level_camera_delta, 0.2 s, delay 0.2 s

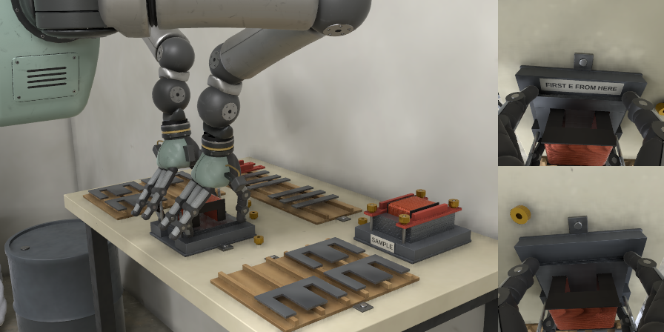R -78 430 1161, -7 99 13, -83 1 -56, 99, tips 0 -59 145, 23 102 129, 0 58 147, -23 101 131. L -144 431 1257, 8 99 -11, 83 -1 56, 98, tips 0 58 145, 23 -102 129, 0 -57 147, -23 -101 131. Base. Camera 470, -1 27 96, 100 3 0

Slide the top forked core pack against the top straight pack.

R500501500500500500498t500501500i500500500m500499500r500503497 L502500497500500500501t500500500i500499500m500500500r500498498 B500500500
